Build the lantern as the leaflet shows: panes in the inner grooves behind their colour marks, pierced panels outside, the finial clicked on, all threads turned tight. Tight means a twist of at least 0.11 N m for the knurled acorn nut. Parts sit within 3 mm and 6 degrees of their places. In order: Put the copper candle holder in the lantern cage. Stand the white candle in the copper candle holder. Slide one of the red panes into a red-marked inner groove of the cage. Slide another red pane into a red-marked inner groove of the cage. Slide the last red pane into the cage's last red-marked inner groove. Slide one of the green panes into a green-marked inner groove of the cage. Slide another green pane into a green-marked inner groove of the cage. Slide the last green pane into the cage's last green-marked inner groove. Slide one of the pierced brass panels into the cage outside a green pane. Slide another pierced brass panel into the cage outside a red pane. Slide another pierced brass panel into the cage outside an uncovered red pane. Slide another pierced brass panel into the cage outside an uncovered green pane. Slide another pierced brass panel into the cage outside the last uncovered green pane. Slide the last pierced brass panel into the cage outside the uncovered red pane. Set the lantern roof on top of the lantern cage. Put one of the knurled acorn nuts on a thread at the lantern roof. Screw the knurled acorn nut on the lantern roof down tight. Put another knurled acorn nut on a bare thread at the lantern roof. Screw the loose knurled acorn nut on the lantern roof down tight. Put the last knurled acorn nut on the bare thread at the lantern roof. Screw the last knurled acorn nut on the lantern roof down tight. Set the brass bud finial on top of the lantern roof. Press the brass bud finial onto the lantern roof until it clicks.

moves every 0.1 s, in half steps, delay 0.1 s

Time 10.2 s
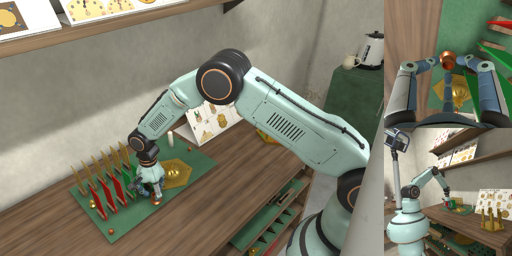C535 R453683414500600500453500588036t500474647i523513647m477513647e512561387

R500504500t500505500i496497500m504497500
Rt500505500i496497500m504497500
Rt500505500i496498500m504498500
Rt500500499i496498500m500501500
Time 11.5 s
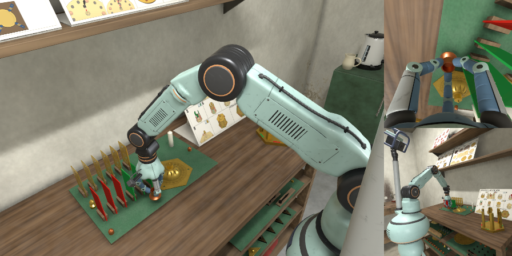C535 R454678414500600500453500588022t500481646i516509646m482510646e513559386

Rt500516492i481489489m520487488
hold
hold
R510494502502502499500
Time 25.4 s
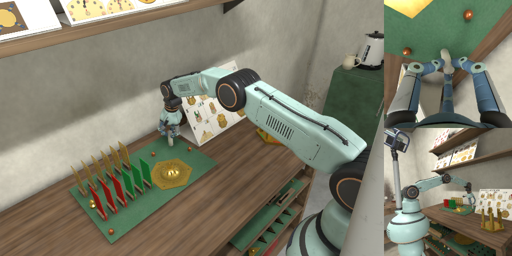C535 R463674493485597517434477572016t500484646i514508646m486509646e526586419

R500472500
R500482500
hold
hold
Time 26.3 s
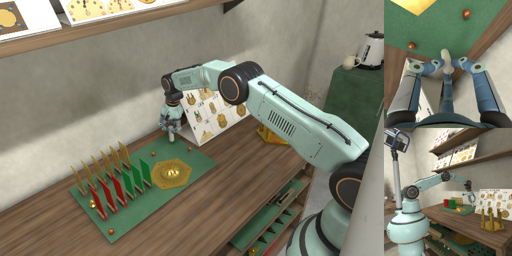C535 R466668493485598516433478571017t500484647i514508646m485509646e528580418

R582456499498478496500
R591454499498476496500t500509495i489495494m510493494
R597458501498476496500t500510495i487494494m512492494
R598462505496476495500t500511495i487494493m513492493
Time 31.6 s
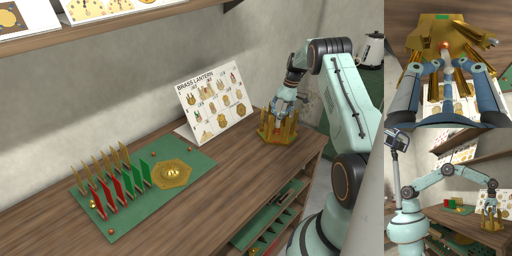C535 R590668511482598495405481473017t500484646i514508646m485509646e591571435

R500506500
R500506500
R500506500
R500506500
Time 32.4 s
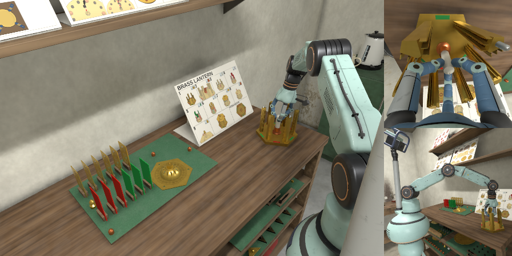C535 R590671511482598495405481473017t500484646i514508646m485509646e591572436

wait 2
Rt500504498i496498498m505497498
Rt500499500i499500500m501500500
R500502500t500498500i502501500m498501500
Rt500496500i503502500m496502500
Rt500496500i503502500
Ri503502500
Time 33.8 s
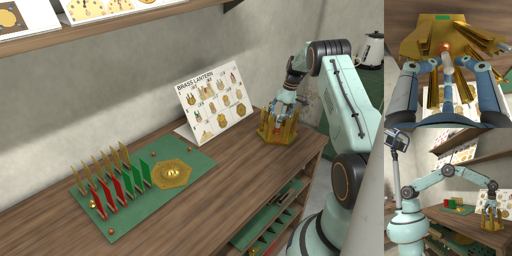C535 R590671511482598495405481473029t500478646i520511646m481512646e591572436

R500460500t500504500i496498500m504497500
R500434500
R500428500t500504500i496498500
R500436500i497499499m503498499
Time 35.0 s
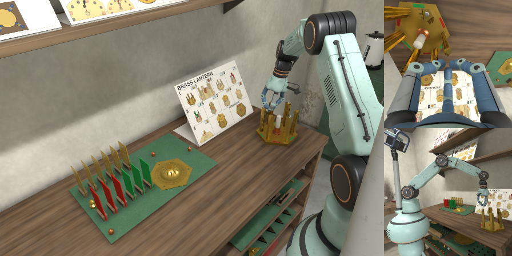C535 R572651500483599497407483468004t500488644i508505643m492505643e581550424

R407500443503494501500i507504504
R407500443504494500500
R407498443504492498500
R408498444502492499500
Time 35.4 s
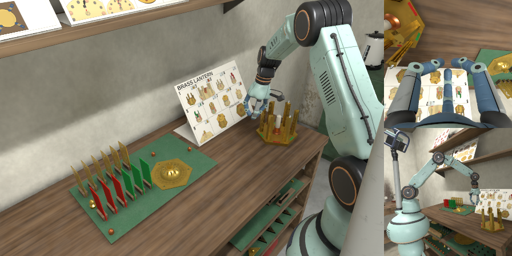C535 R551651488484599499408485463017t500483647i514508646m486508646e571542415

R408500444503494501500
R408500444503494501500
R408500444502492499500
R407500443502492499500
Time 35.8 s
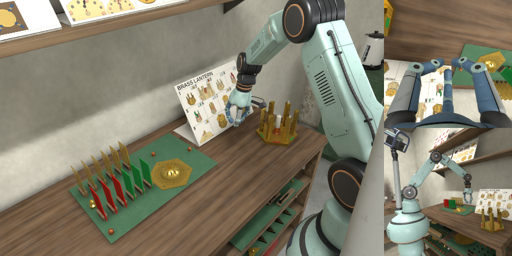C535 R531651475485599501410487458017t500483647i514508647m486508646e562537408

R407500443504494500500
R408500444504494500500
R408500444502492499500
R408500444502492499500
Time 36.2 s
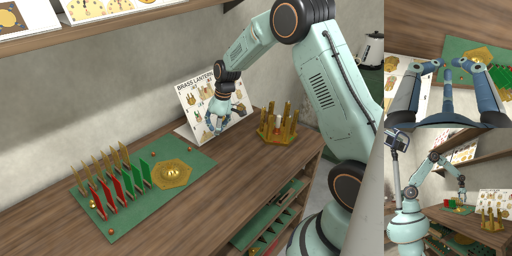C535 R510651463486599503412489453017t500483647i515508647m486508646e553535401

R408500444503494501500
R408500444503494501500
R408500444502492499500
R408498444502492499500
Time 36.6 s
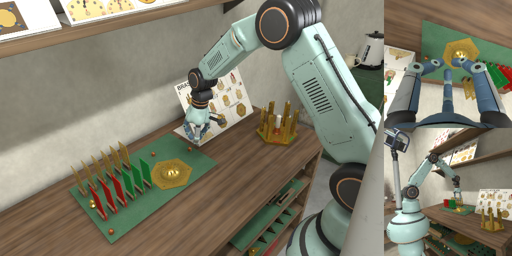C535 R490651450486599505415491448017t500483647i515508647m486508646e544536395

R407500443504494500500
R408500444504494500500
R408500444502492499500
R409500446502492499500
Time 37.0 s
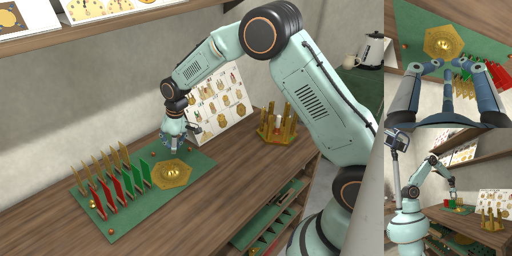C535 R469651438487599507418493444017t500483647i515508647m486508646e534539390

R406500445503494501500
R405500443504494500500
R407502443504494498500
R407500443502492499500
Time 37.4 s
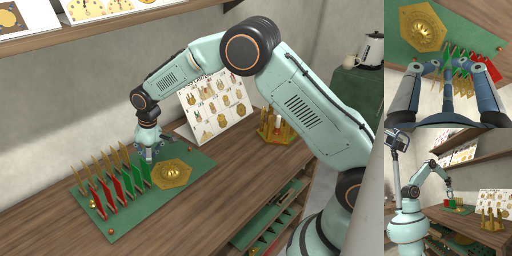C535 R449651425488599508421496439017t500483647i515508647m486508646e523545385

R405500443503492501500
R406500445503494501500
R406502445504494498500
R408502444504492498500
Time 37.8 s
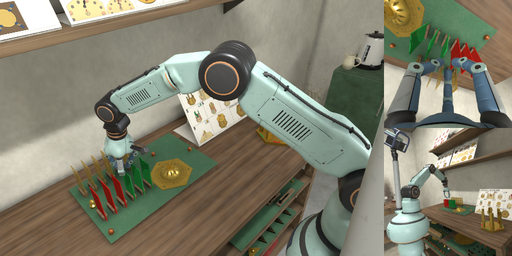C535 R428651413489599510424498435017t500483647i515508647m486508646e511556379

R416504448503494501500
R429506459503496501500
R450510472503496501500
R475520487
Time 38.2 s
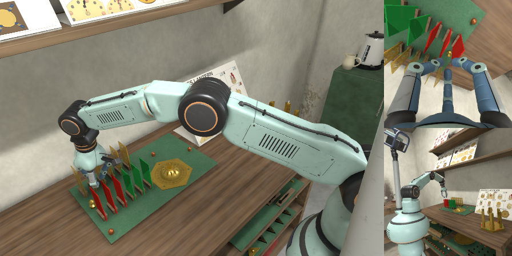C535 R410652401490599511427500432017t500483647i515508647m486508646e500574373

R489518496
R497508499
hold
R500500500
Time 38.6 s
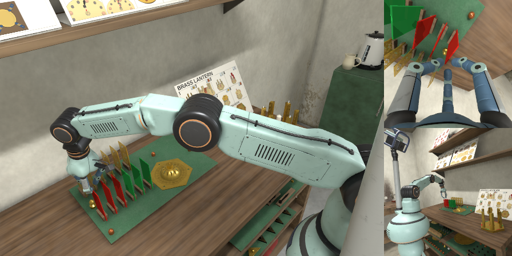C535 R407655400489599512427500431017t500483647i515508647m486508646e497580372

hold
R502502499
R504504494
R503504492498498501500
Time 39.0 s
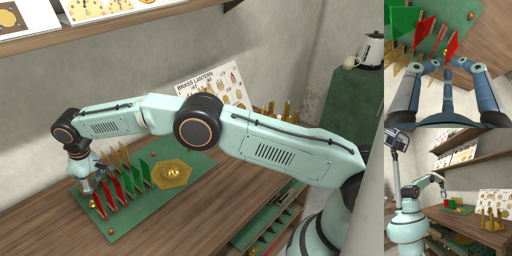C535 R407655399489599512427500431017t500483647i515508647m486508646e498580372

R505506491
R505504496
hold
hold
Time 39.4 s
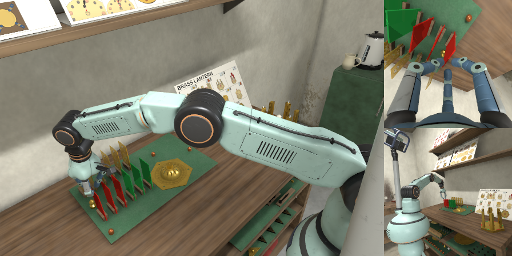C535 R408656398489599511428500431017t500483647i515508647m486508646e498577371

R502512499
R501524497501500497500t500506500i495498500m504498500
R499528498
R500524500t500506500i495497500m504498500
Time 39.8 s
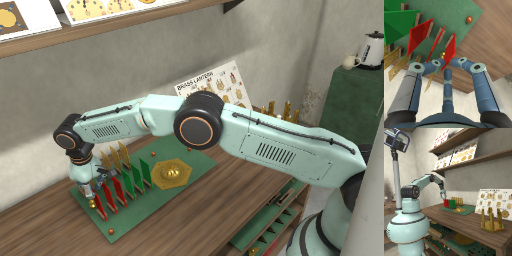C535 R408659397490599511428501431013t500486647i513507647m487507647e498579371

R500514500t500506500i495497500m504498500
Rt500504500i495497500m504498500
Rt500500499i495497499m500499500
Rt500506497i494496496m505496497
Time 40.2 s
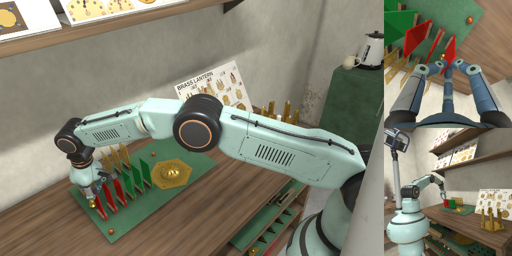C535 R408662397490599512428501431005t500490648i508506648m491506647e497580371

Rt500514492i486490489m515491490
Rt500522488i479486483m523486483
Rt500523486i477484481m524485481
R500496500i478484481m522485482
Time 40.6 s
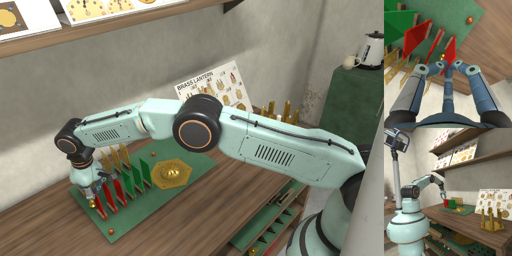C535 R408662397490599511428501431000t500492646i505505646m494505645e497580371

R500486500
R500474500t500521487
R500470500
R500472500
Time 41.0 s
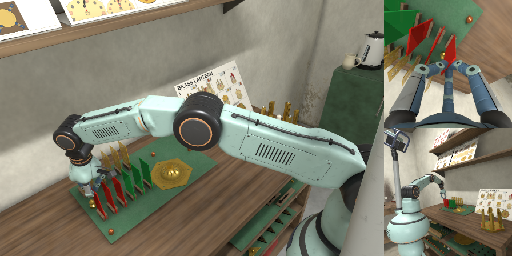C535 R408658398490599512428501431000t500492646i505505646m494505645e498579371

R500480500
hold
Ri479483482m521484483
hold
R500498500
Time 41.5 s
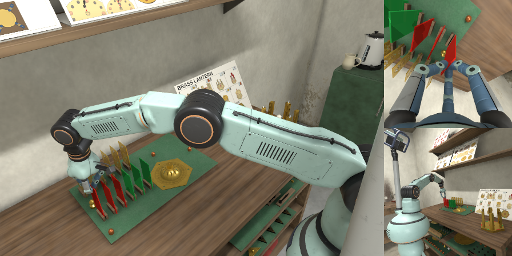C535 R408655397490599511428501431000t500492646i505505646m494505645e498577371

R502488499
R504472500500502500500
R510446498
R514424496500504500500i480482482
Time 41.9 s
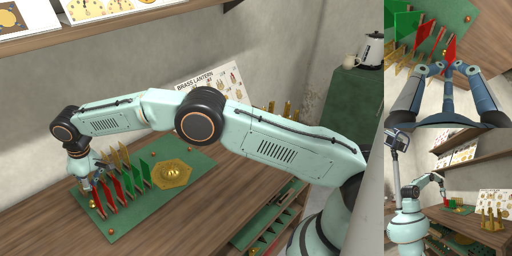C535 R409651397490599512427501431000t500492646i505505646m494505645e499576371

R521408497500506500500
R529402502500506500500m520483483
R545406513499508498500
R560420526499508498500
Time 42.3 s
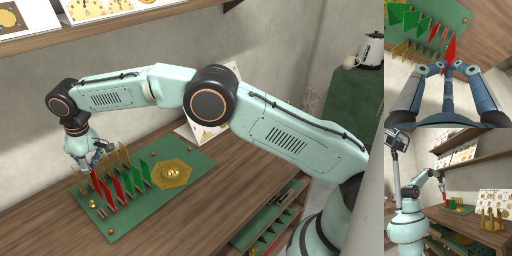C535 R414631398490599512425500434000t500492646i505505646m494505645e504563370

R574444539499508498500
R586462545499506498500
R591480552499506498500
R590494555499506498500
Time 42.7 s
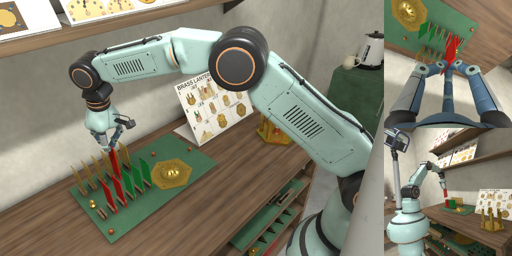C535 R431619406491599512421500438000t500492646i505505646m494505645e517546372

R590500556499506498500
R590498556499506498500
R590498555502506499500t500522486i481481482m519483483
R590500556502506499500
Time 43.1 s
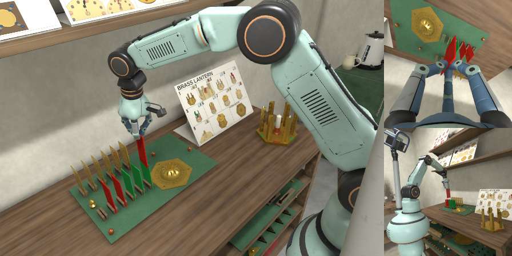C535 R451619419492599512418500442000t500492646i505505646m494505645e531534376

R590500556499506498500
R590500556499506498500
R590498556501506497500
R592498556501506497500
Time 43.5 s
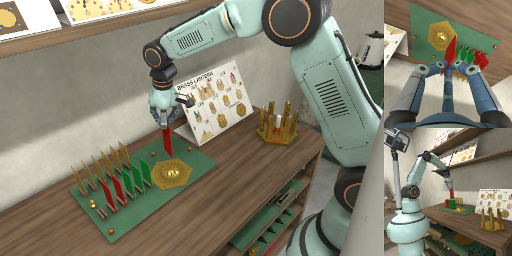C535 R473619433492599513416501446000t500492646i505504646m494504645e545526378

R590500555499506498500
R588500555499506498500
R590500556502506499500
R590500556502506499500i482481483
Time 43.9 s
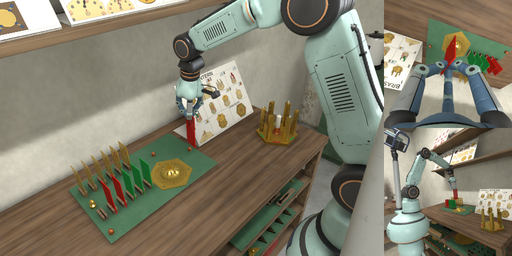C535 R491619444493599513414500449000t500492646i505504646m494504645e552524380

R590498556501506497500
R590500556501506497500
R590500556499506498500
R590500556499506498500
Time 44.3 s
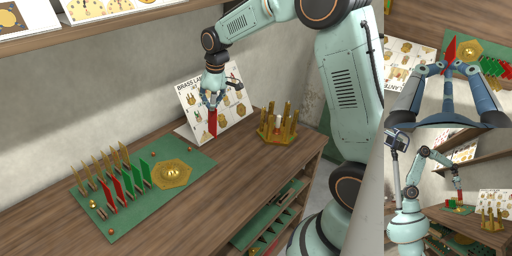C535 R511619457494599513412501453000t500492647i505504646m494504645e559522382

R590500556502506499500
R590500556502506499500
R590498555501506497500t500523485i483481483m518483484
R588500555501506497500
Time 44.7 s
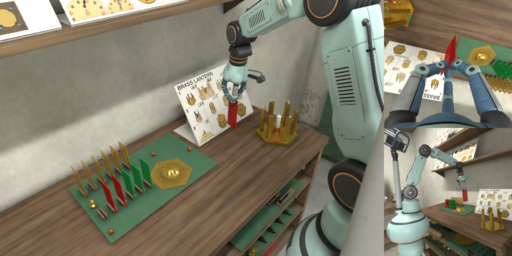C535 R531619469494599513410501457000t500492646i505504646m494504645e565522386

R589500557502508499500
R589500557
R590498556501506497500
R590500556499506498500
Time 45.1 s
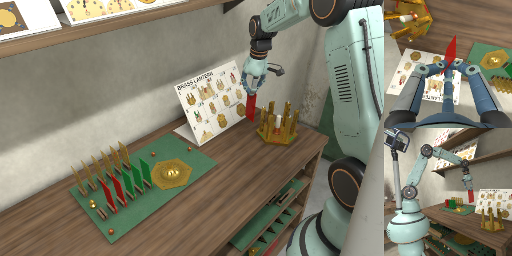C535 R551619482495599514408501461000t500492646i505504646m494504645e570524393

R590500556500506500500
R590500556502506499500
R588500555502506499500
R589500557502506499500i484480484m517483484
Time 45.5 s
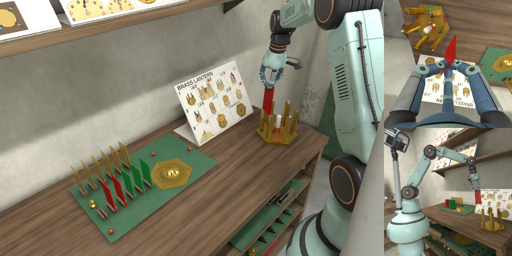C535 R571619494496599514406501465000t500492646i505504646m494504645e576529401

R590500556501506497500
R590500556501506497500
R588502555502506499500
R582504553502506499500
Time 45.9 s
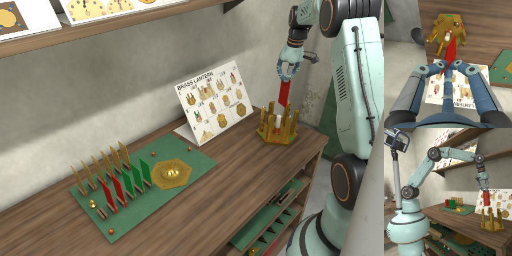C535 R590619507497599514405501469000t500492647i505504646m494504645e584537412

R567516543502506499500
R548530529
R524534516
R510528507m516483485
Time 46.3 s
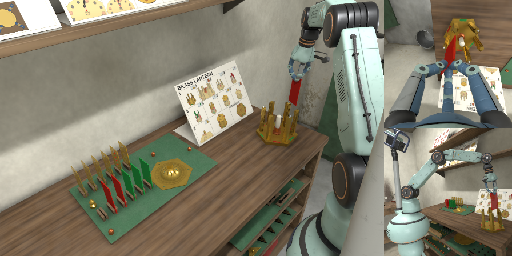C535 R604624515497599515404501472000t500492647i505504646m494504645e591546420

R501516502
hold
hold
Ri485480485
hold
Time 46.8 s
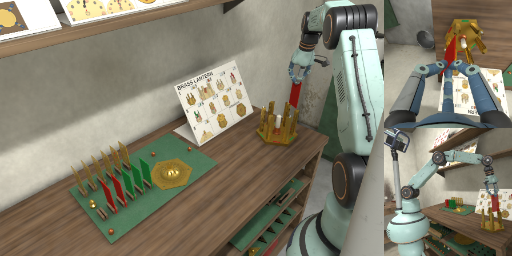C535 R604627516498599515404502472000t500492647i505504646m494504645e592548422

R499502498
R499506498
R500508500
R500510500
R500510500
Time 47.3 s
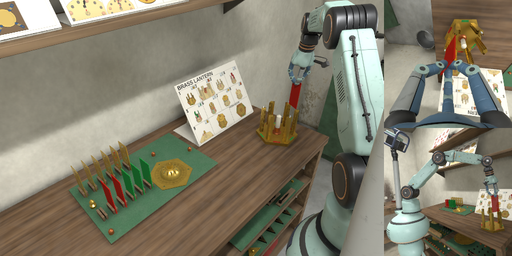C535 R604628515498599515404502472000t500492647i505504646m494504645e592548422

R499510498t500524484i486480485m515482486
hold
hold
hold
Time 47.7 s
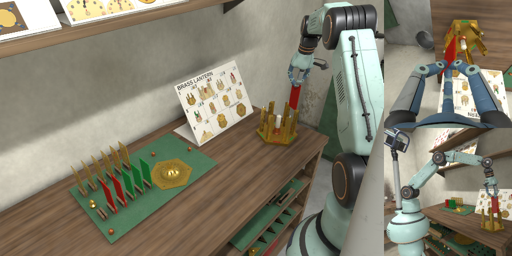C535 R604630515498599515404502472000t500492647i505504646m494504645e592548422

R501510502
R501522502
R500538500
R500550500
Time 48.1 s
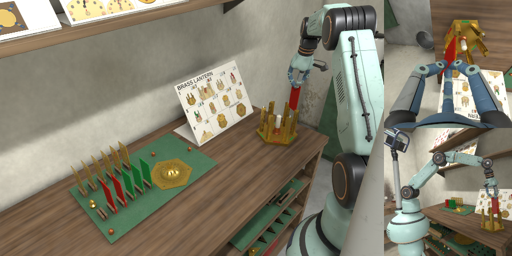C535 R604632515498599515404502473000t500492647i505504646m494504645e592549423

R498556501500502500500
R498558501
R500558500
R500558500
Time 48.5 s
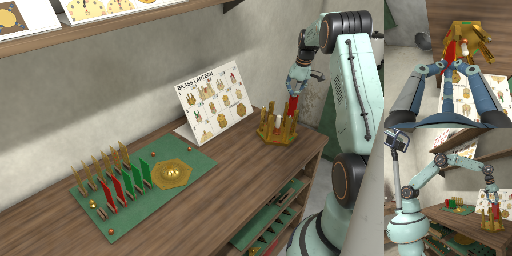C535 R604644516498599515404502473000t500492647i505504646m494504645e592552425

R500558500
R500554500
R498542501i487480486m514482487
R498528501
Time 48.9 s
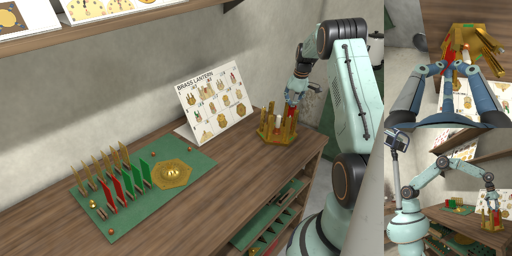C535 R604657516498599515404502473000t500492647i505504646m494504645e592557428

hold
R500504500
hold
hold
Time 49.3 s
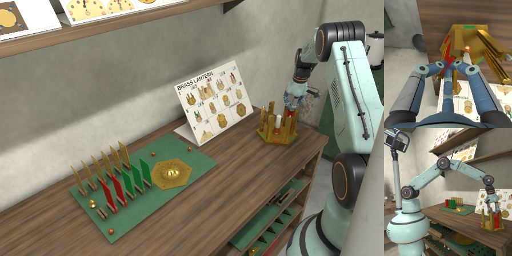C535 R604660516498599515404502473000t500491647i506504646m494504645e592559429

Rt500519488i487488490m512489490
Rt500507496i496495497m504495497
Rt500499500i501500500m499500500
Rt500497500i503501500m497501500
Rt500496500i504502500m496502500
Rt500495499i507503500m494503500
Rm494503501
Rt500498500m497501501
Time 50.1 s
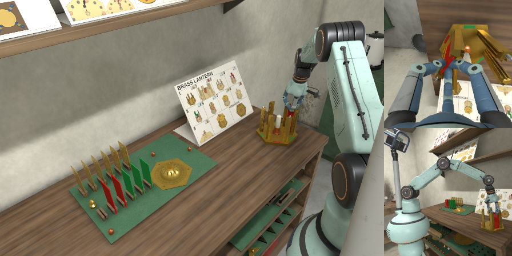C535 R604660516498599515404502473009t500486647i510506646m490506646e592559429

hold
hold
R500498500t500501500
R500486500
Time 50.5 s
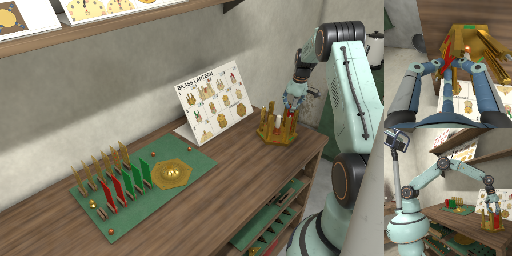C535 R604660516498599515404502473015t500484647i514508646m486508647e592559429

R500472500
R497458499
R492452497500504500500t500498500i501500500m499501500
R474462485499512503500
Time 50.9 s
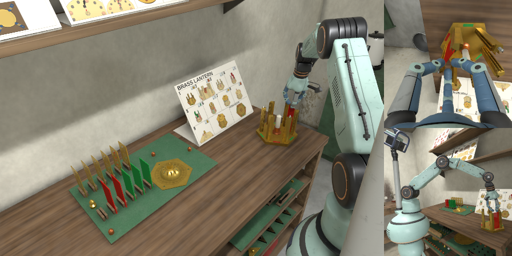C535 R603652515498599515403502475015t500484647i514508646m486508647e592555427

R450476472497518503500
R427488458498526505500
R414496448498534505500
R408498444498538505500
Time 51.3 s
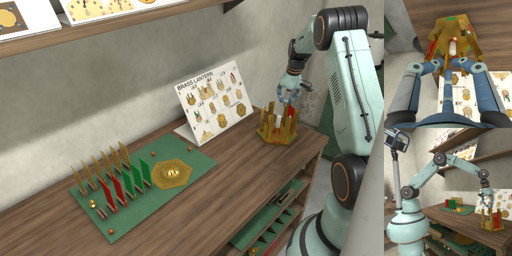C535 R589649507498599515400498494017t500483647i514508646m486508647e584546421

R406498445497538508500
R407500447497538508500
R407500447496538506500
R406498445496536506500
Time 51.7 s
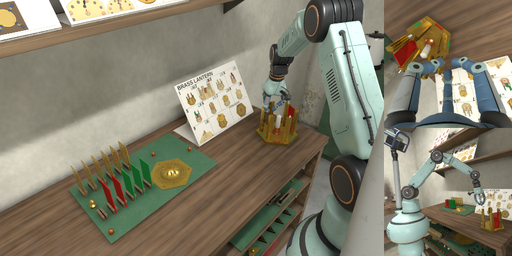C535 R570649496497599514402494520017t500483647i514508646m486508647e577540415

R405498443497538508500
R405500443496538506500
R409500446496536506500
R407500447497538508500
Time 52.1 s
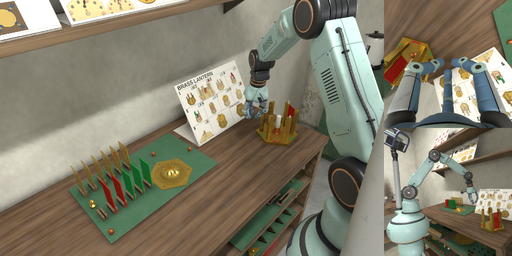C535 R549649484497599513412491547018t500483647i514508646m486508647e568535408

R406498445497538508500
R406500445496538506500
R406500445496538506500
R407500447496538506500
